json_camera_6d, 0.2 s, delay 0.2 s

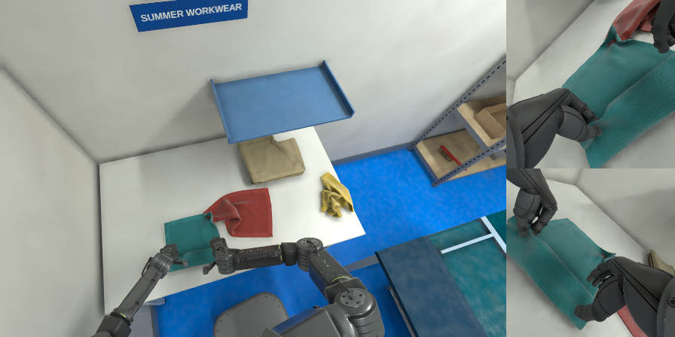R -160 352 1114, -10 55 83, -39 -79 48, 43, tips 13 11 105, 18 67 106, 3 67 105, -11 68 102, -23 70 92. L -326 379 1116, 4 64 76, 21 74 -64, 3, tips 13 -28 106, 17 -44 106, 3 -44 106, -11 -39 102, -24 -41 92. Base. Camera 1214, 6 -47 -88
{"right": {"position": [-0.160, 0.352, 1.114], "rotation": [-0.916, 0.271, -0.295, -0.387, -0.789, 0.477], "gripper": 0.043, "thumb": [0.013, 0.011, 0.105], "index": [0.018, 0.067, 0.106], "middle": [0.003, 0.067, 0.105], "ring": [-0.011, 0.068, 0.102], "little": [-0.023, 0.070, 0.092]}, "left": {"position": [-0.326, 0.379, 1.116], "rotation": [0.977, -0.189, 0.102, 0.210, 0.741, -0.637], "gripper": 0.003, "thumb": [0.013, -0.028, 0.106], "index": [0.017, -0.044, 0.106], "middle": [0.003, -0.044, 0.106], "ring": [-0.011, -0.039, 0.102], "little": [-0.024, -0.041, 0.092]}, "base": [0.000, 0.000, 0.000]}

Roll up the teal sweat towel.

{"right": {"position": [-0.160, 0.352, 1.114], "rotation": [-0.916, 0.270, -0.295, -0.387, -0.789, 0.478], "gripper": 0.044, "thumb": [0.013, 0.011, 0.105], "index": [0.018, 0.067, 0.106], "middle": [0.003, 0.067, 0.106], "ring": [-0.011, 0.068, 0.102], "little": [-0.023, 0.070, 0.092]}, "left": {"position": [-0.327, 0.372, 1.119], "rotation": [0.979, -0.183, 0.094, 0.202, 0.779, -0.594], "gripper": 0.040, "thumb": [0.013, -0.013, 0.105], "index": [0.018, -0.066, 0.106], "middle": [0.003, -0.066, 0.106], "ring": [-0.011, -0.065, 0.102], "little": [-0.024, -0.066, 0.092]}, "base": [0.000, 0.000, 0.000]}
